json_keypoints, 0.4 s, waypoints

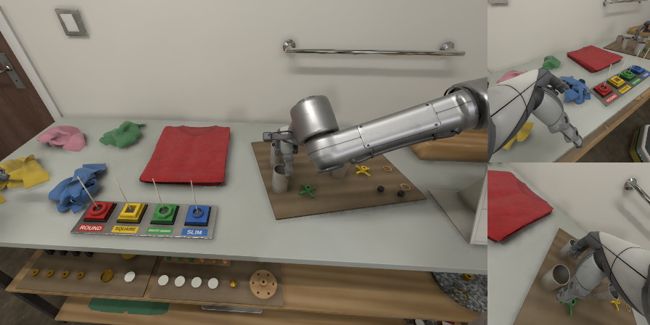R 595 -261 118, 3 -1 -100, 98 -22 3, 79, tips 11 3 134, 25 98 136, 7 99 136, -11 43 71. L 640 490 146, -26 -43 -87, -85 53 0, 104, tips 9 10 133, 25 -112 135, 7 -113 135, -11 -113 131. Base. Head -15 40. Camera 138 -21 537, 74 -20 -64, -26 -97 0
{"right": {"points": [592.3, -260.1, 237.5, 546.8, -250.2, 116.2, 643.9, -271.6, 118.8], "thumb": [10.8, 3.1, 134.0], "index": [25.1, 98.4, 135.9], "middle": [6.6, 99.1, 135.5], "ring": [-10.8, 43.4, 71.3]}, "left": {"points": [671.2, 541.2, 250.4, 587.3, 523.1, 146.3, 692.0, 457.3, 146.7], "thumb": [8.8, 9.9, 133.1], "index": [24.9, -112.5, 134.8], "middle": [6.5, -112.6, 135.3], "ring": [-11.4, -113.2, 131.3]}, "base": [0.0, 0.0, 0.000], "head": [-0.260, 0.695]}

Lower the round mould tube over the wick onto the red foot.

{"right": {"points": [591.8, -259.3, 229.1, 548.1, -250.1, 107.7, 642.1, -270.4, 110.5], "thumb": [10.8, 6.1, 133.9], "index": [25.2, 98.3, 135.9], "middle": [6.6, 96.1, 135.5], "ring": [-10.8, 43.4, 71.4]}, "left": {"points": [671.0, 540.4, 250.9, 587.3, 523.2, 146.4, 692.0, 457.3, 146.5]}, "base": [-0.1, -0.1, 0.000]}
